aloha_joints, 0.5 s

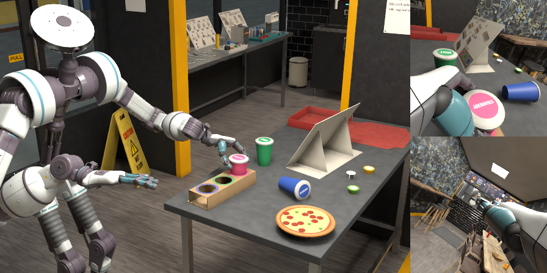R joints 30 46 0 127 29 -53 24, 707 -332 1099, 61 8 -79, 78 11 62, 35, tips 72 128 92, 37 177 119, 6 189 126. L joints 13 50 -3 127 3 -76 119, 632 444 929, 66 -20 -72, -29 -96 0, 78, tips 21 -12 153, 29 -117 157, 6 -106 155. Torso joints 496. Base. Camera 1665 -1343 1878, -52 77 -37, 83 55 -2
[0.235, 0.870, -0.061, 2.209, 0.059, -1.322, 2.071, 0.66, 0.021, -0.012, 0.153, 0.029, -0.117, 0.157, 0.006, -0.106, 0.155, 0.526, 0.799, -0.002, 2.218, 0.501, -0.921, 0.427, 0.30, 0.072, 0.128, 0.092, 0.037, 0.177, 0.119, 0.006, 0.189, 0.126, 0.496, 0.000, 0.000, 0.000]

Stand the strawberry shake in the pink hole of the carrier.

[0.202, 0.886, -0.019, 2.247, 0.082, -1.337, 2.071, 0.73, 0.021, -0.006, 0.153, 0.029, -0.123, 0.156, 0.006, -0.113, 0.155, 0.525, 0.800, -0.001, 2.220, 0.501, -0.922, 0.428, 0.30, 0.073, 0.128, 0.092, 0.038, 0.177, 0.120, 0.007, 0.190, 0.125, 0.496, 0.000, 0.000, 0.000]
